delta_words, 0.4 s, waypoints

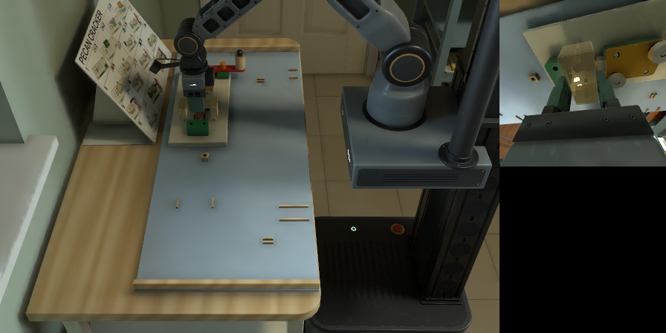R -155 927 1195, 0 100 0, 1 0 100, 43. Base. Camera 1025, -2 70 72, 100 2 0

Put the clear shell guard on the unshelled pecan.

R down 2 tipaway 0 close 10 B500500500
